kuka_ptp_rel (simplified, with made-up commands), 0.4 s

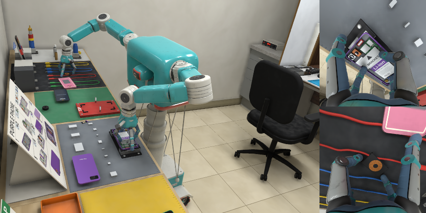R joints 68 101 -87 97 103 -64 46, 386 -569 12, 1 1 -100, 78 -62 0, 63, tips 0 -38 123, 92 0 112, 0 38 123, -92 0 112. L joints 85 87 -90 128 -89 70 50, 368 336 41, 0 0 -100, 99 -14 0, 42, tips 0 27 122, 76 0 122, 0 -28 122, -76 0 122. Torso joints 337. Base. Camera 833 1233 740, -50 -73 -46, -85 52 11

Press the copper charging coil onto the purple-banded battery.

R: PTP_REL {A1 0.18, A2 0.06, A3 0.17, A4 -0.11, A5 0.11, A6 -0.38, A7 -0.10}
R: SET_middle({middle_x 0.0, middle_y 0.0, middle_z 0.1})
L: GRIP(27.4)
